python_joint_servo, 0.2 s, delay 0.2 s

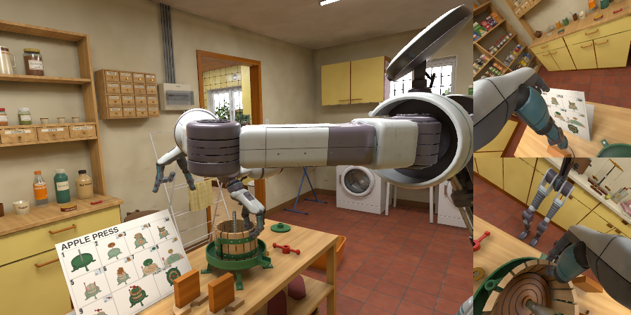R joints 103 -6 -97 68 -67 95 67, 584 251 187, 12 -1 -99, -98 -12 -12, 4, tips 21 43 153, 33 68 154, 9 68 154. L joints 114 64 -89 99 56 -90 83, 767 476 378, 0 -1 -100, -65 -76 0, 84, tips 21 14 152, 21 -126 154, 8 -54 93. Torso joints 502. Camera -216 1003 628, 75 -65 -14, -66 -75 -5
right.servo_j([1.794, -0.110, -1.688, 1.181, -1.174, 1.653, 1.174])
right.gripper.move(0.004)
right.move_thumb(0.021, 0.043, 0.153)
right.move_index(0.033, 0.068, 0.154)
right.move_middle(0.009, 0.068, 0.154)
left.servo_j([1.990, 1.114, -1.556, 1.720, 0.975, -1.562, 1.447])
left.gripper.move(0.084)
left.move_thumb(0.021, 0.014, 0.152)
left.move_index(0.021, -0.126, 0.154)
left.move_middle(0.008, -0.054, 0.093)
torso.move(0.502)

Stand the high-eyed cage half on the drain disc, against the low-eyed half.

right.servo_j([1.790, -0.113, -1.692, 1.168, -1.181, 1.650, 1.162])
right.gripper.move(0.000)
right.move_thumb(0.025, 0.075, 0.140)
right.move_index(0.030, 0.050, 0.147)
right.move_middle(0.008, 0.054, 0.147)
left.servo_j([1.988, 1.114, -1.557, 1.720, 0.975, -1.561, 1.447])
left.move_index(0.021, -0.130, 0.152)
